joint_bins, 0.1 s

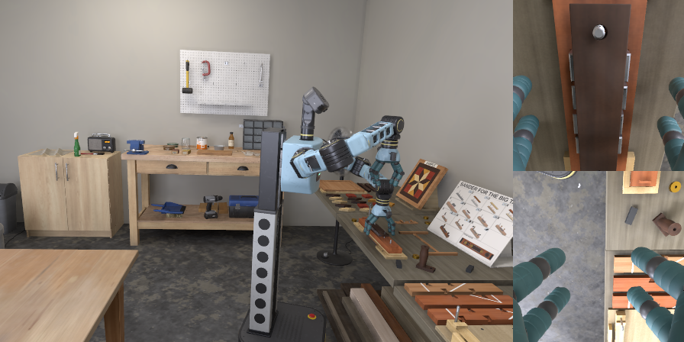R joints 124 63 -95 114 -65 106 -144, 390 -250 348, 0 0 -100, 95 30 0, 50, tips 19 -33 131, 19 33 131, -19 33 131, -19 -33 131. L joints 69 20 -88 96 69 -88 93, 423 20 47, 1 2 -100, -96 -29 -1, 106, tips 19 63 131, 19 -60 132, -19 -60 132, -19 60 131. Torso joints 679. Base. Camera 215 -1669 660, -23 95 -21, 97 24 4

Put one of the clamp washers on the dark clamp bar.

128 128 128 128 128 128 128 114 128 128 128 128 128 128 128 128 128 128 128 128 128 128 128 128 128 128 128 255 128 128 128 128 128 128 128 128 128 128 128 128 128 128 128 128
